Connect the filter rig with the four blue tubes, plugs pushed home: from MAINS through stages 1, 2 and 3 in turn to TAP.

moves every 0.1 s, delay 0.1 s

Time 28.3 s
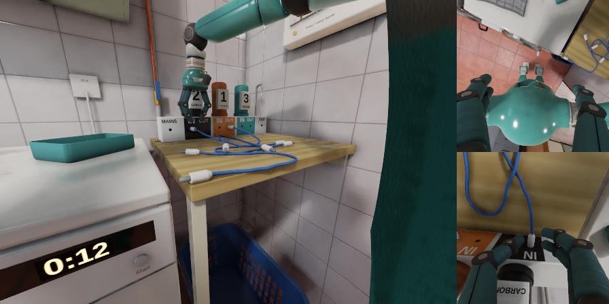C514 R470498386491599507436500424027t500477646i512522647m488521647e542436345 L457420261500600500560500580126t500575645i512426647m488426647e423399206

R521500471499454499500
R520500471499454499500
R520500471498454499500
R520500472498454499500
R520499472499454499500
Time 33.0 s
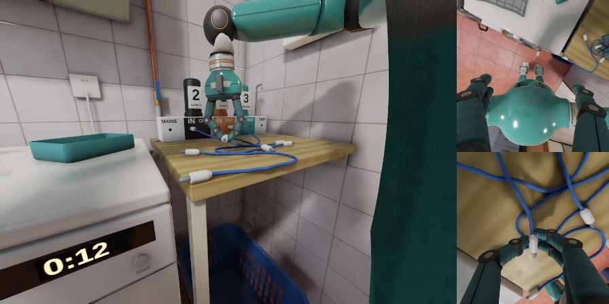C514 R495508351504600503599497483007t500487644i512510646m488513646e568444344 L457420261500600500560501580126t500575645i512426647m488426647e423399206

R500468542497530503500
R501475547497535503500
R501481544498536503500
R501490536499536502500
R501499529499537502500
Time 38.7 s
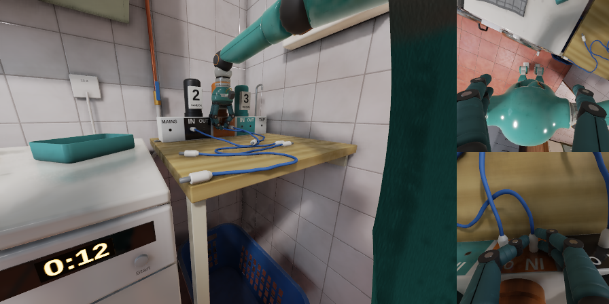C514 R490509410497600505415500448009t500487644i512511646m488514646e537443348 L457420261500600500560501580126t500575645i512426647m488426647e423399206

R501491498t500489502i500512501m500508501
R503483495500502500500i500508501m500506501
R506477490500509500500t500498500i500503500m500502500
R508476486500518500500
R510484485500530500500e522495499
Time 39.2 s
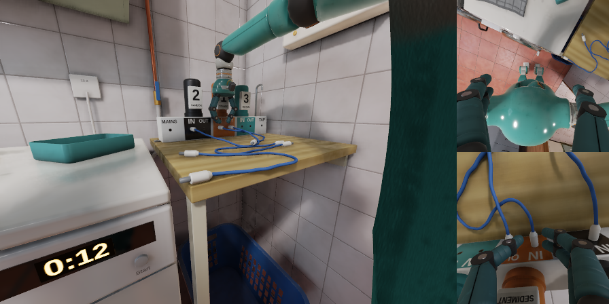C514 R492501407497600506410500456028t500477646i512522646m488522647e541440347 L457420261500600500560501580126t500575645i512426647m488426647e423399206

R510495486500539500500
R509500486500543500500
R509500486500544501500
R509500485500545501500
R510500485500545500500
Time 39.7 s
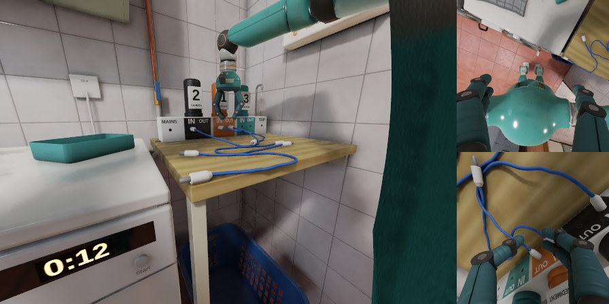C514 R497498400501600507404499528027t500477645i512522646m488522646e552439346 L457420261500600500560500580126t500575645i512426647m488426647e423399206

R510500486500545500500
R509500486500545500500
R509500486500545500500
R509500486500544500500
R509500486500544500500
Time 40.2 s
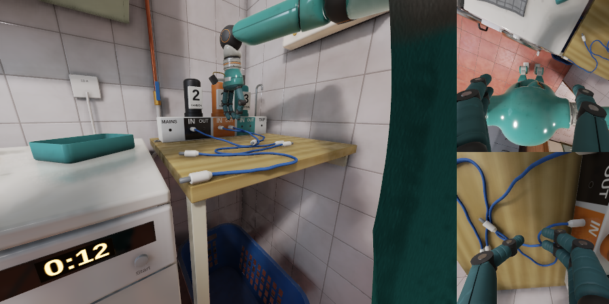C514 R503498392505600505456498590027t500477645i512522646m488522646e559440345 L457420261500600500560500580126t500575645i512426647m488426647e423399206

R510500486500545500500
R509500486500545500500
R509500486500545500500
R509501486500544499500
R510502486500544499500
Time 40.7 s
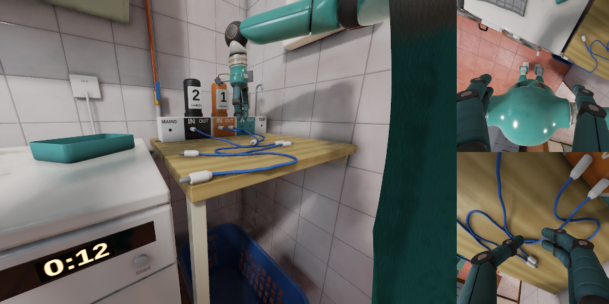C514 R508498384507600499544498590027t500477645i512522646m488522646e568444344 L457420261500600500560500580126t500575645i512426647m488426647e423399206

R510506486500545499500
R510509486500545499500
R510511486500544499500
R509512486500543500500e517511495
R508511488500539500500
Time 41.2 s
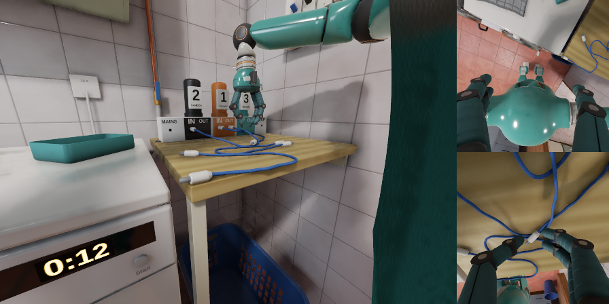C514 R513502377505600494593497536027t500477645i512522646m488522646e575450344 L457420261500600500560500580126t500575645i512426647m488426647e423399206

R507509490500533499500
R505506493500523500500
R503504495500515500500
R502502497500508500500
hold
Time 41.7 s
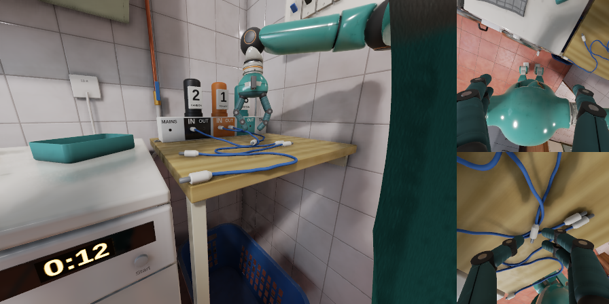C514 R516506372502600493599497490027t500477645i512522646m488522646e581454341 L457420261500600500560500580126t500575645i512426647m488426647e423399206

hold
hold
R501506500498504500500
R502513499497508500500
R503518499498509500500
R503520499498508500500
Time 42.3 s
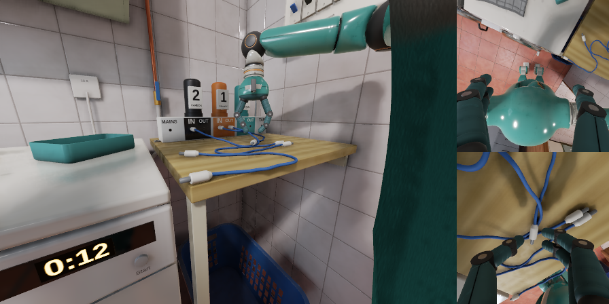C514 R517509372501600490599497483027t500477645i512522646m488522646e581455341 L457420261500600500560500580126t500575645i512426647m488426647e423399206

R501518500
R500514500
R500507500
hold
hold
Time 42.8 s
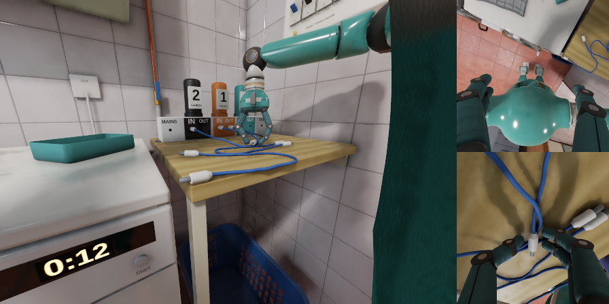C514 R517517372501599489597497477027t500477645i512522646m488522646e582455341 L457420261500600500560501580126t500575645i512426647m488426647e423399206

Rt500504500i500496500m500495500
hold
Rt500504500i500496500m500495500
Rt500504500i500496500m500495500
Rt500504500i500496500m500495500
Rt500504500i500496500m500495500
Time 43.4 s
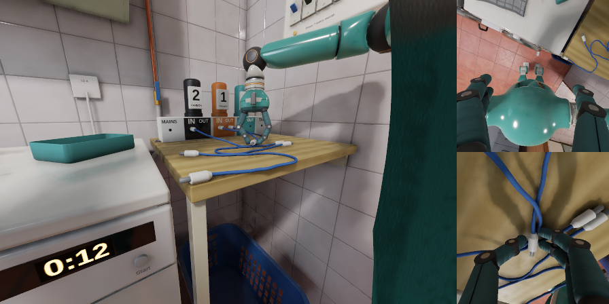C514 R517517372500599489597497477018t500482645i512517646m488516647e582455341 L457420261500600500560501580126t500575645i512426647m488426647e423399206

Rt500504500i500496500m500495500
Rt500499500i500495500m500499500
Ri500495500
Ri500494500
Ri500494500
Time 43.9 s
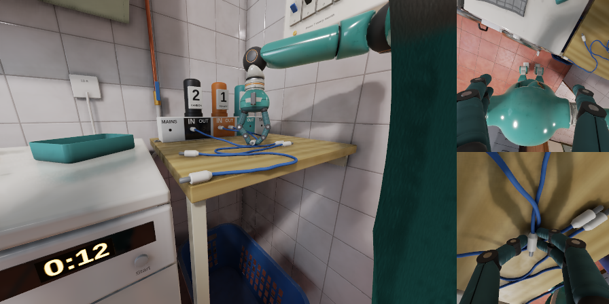C514 R517517372500599489597497477013t500483646i512513647m488513647e582455341 L457420261500600500560501580126t500575645i512426647m488426647e423399206

Ri500493499
Ri500492499m500501500
Rt500506498i500493497m500495498
Rt500518493i500485493m500486495
Rt500527486i500477487m500479490
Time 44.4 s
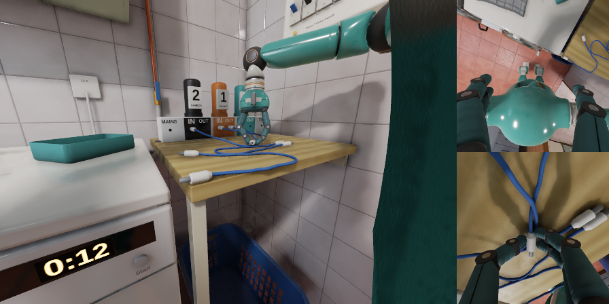C514 R517517372501599489597497477012t500482646i512510648m488512647e582455341 L457420261500600500560501580126t500575645i512426647m488426647e423399206

Rt500529484i500475486m500478489
hold
hold
R498493499500496500500
R494486497500491500500
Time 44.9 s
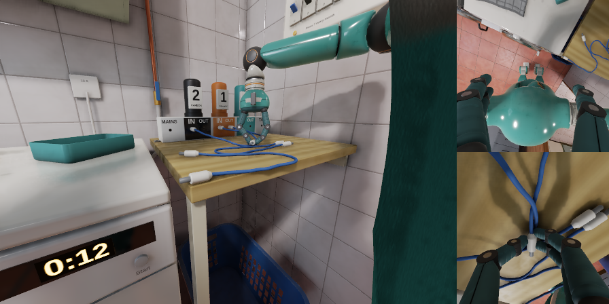C514 R517517372500599489597497477008t500485645i512509647m488510646e582455341 L457420261500600500560501580126t500575645i512426647m488426647e423399206

R484486493500483500500
R475490489500475500500
R469491488500468500500
R467490488500465501500
R469488491500464502500
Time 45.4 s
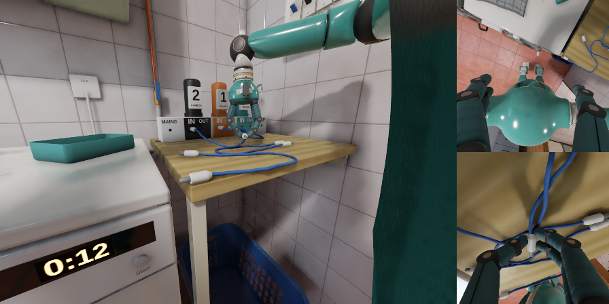C514 R508511368505599490599496514008t500485645i512509647m488510646e574449344 L457420261499600500560501580126t500575645i512426647m488426647e423399206

R473486494499464503500
R475485496498465504500
R476485498498465504500
R477485499499464504500e479490501
R477486499499464504500
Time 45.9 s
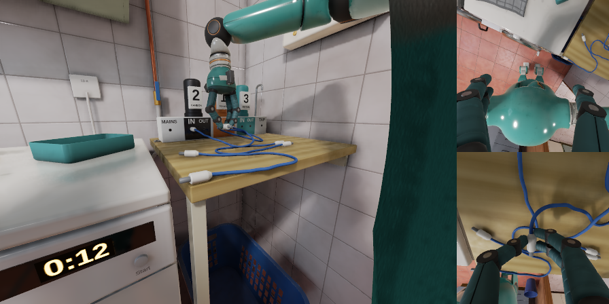C514 R492503364506600492564502577008t500485645i512509647m488510646e558438345 L457420261499600500560501580126t500575645i512426647m488426647e423399206

R480491500500464504500
R482495502502464505500
R484498504503464506500
R485499504503464507500
R485500504502464507500
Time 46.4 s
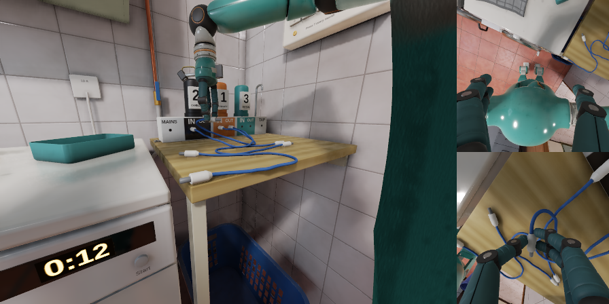C514 R482499365502600497509503600008t500485645i512509647m488510646e552435344 L457420261500600500560501580126t500575645i512426647m488426647e423399206

R486500505501464507500
R486500505501465507500
R485501505501465506500
R485502505503464505500e491503502
R485503505504464504500e490503502
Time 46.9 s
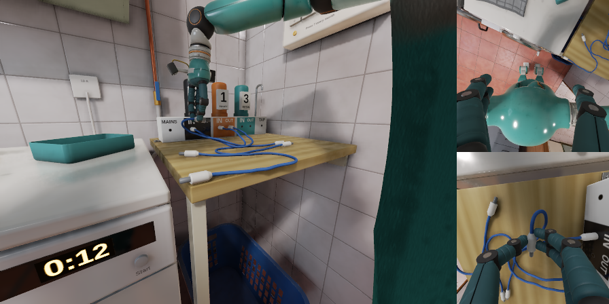C514 R473499367491600497440497580008t500485645i512509647m488510646e549436345 L457420261500600500560501580126t500575645i512426647m488426647e423399206

R485503505505465504500e491501501
R484503506505465505500e490501501
R485504506505465505500e490503502
R485505506505464504500
R485505506505464504500
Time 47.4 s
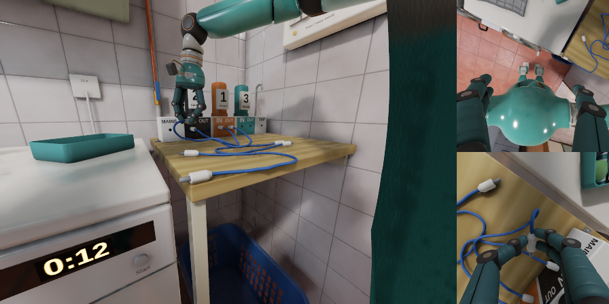C514 R465501370485599498406487532008t500485645i512509647m488510646e544436345 L457420261500600500560501580126t500575645i512426647m488426647e423399206

R484508506505464504500
R484509507506464504500
R484509508506465504500
R485509508505469505500
R486509508504475504500
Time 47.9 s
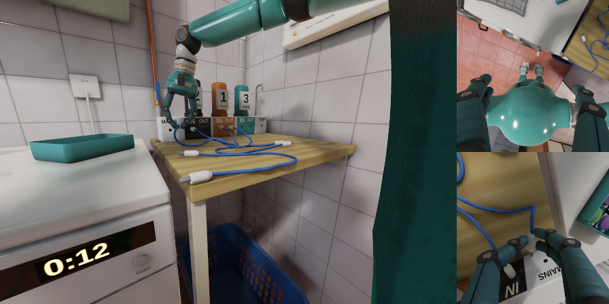C514 R457505373480598496408480466008t500485645i512509647m488510646e537439346 L457420261500600500560501580126t500575645i512426647m488426647e423399206

R490509509503485502500
R492508510501494501500
R496505507
R499502502
hold
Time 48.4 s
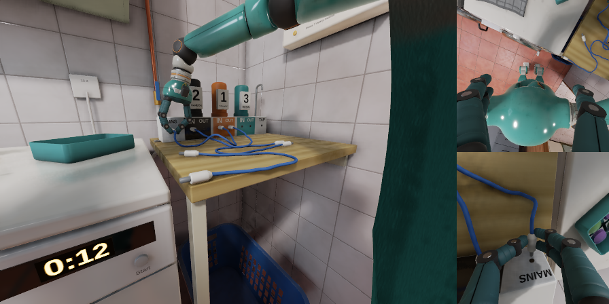C514 R451509378477597494420478444007t500485645i512509647m488510646e530442346 L457420261500600500560501580126t500575645i512426647m488426647e423399206

R500500500
hold
hold
R499500502501499501500
R499499503501498502500
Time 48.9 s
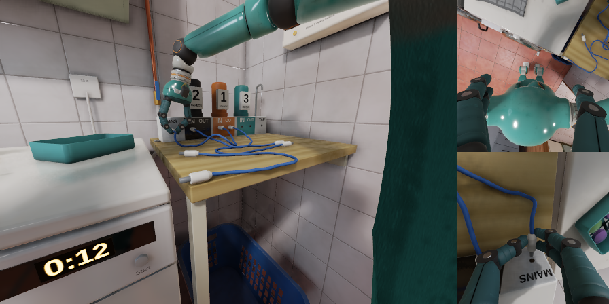C514 R451509378477597495420478444007t500485645i512509647m488510646e530442346 L457420261500600500560501580126t500575645i512426647m488426647e423399206

R498499505
R497500505
R497500505
R497500505
R497500505501500500500
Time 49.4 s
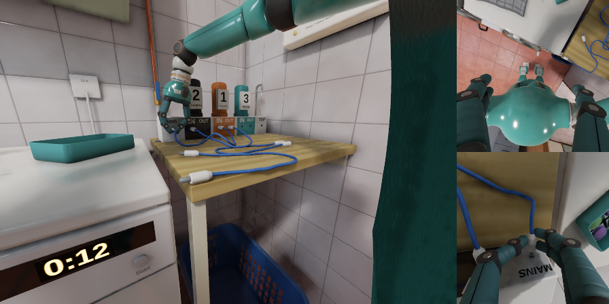C514 R450509380476597495421477442007t500485645i512509647m488510646e529442346 L457420261500600500560501580126t500575645i512426647m488426647e423399206

R497500505
hold
R498500503t500530482i500473485m500476487
hold
hold
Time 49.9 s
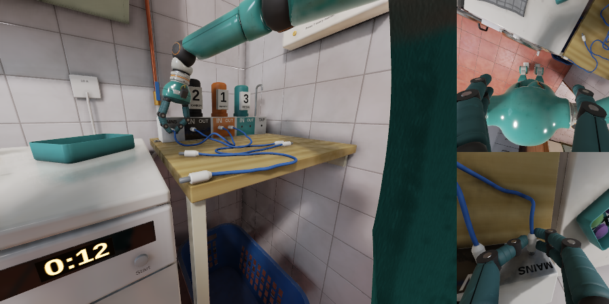C514 R449509381476597495421478442007t500485644i512509647m488510646e527443346 L457420261499600500560500580126t500575645i512426647m488426647e423399206

R497499506
R495499509
R494500509
R494499510
R494499510
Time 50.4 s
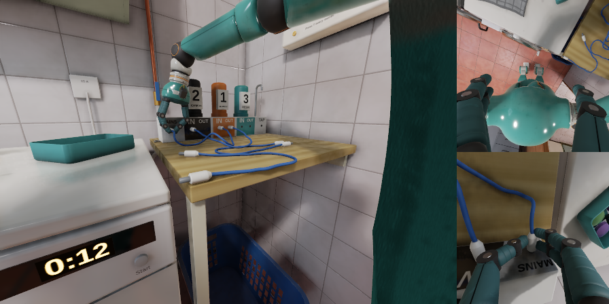C514 R448509383477597494421478442007t500485644i512509647m488510646e524444346 L457420261499600500560500580126t500575645i512426647m488426647e423399206

R495500510
R496499507
hold
R497499505
R499499502
